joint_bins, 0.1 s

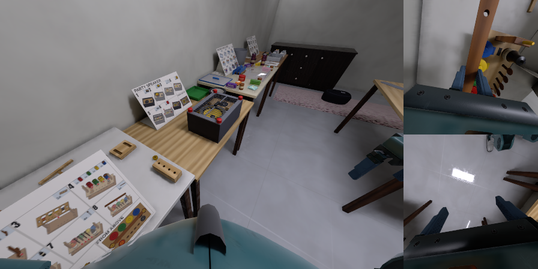R joints 26 105 -28 115 102 -83 17, 325 -462 240, 0 0 -100, 0 100 0, 110. L joints 87 113 -91 76 92 -86 122, 178 717 184, 1 0 -100, -37 -93 0, 25. Torso joints 430. Base. Camera 112 3 564, 74 3 -67, 4 -100 0

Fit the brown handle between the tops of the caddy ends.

128 128 128 128 128 128 128 255 127 137 136 141 129 121 132 1 128 128 128 128
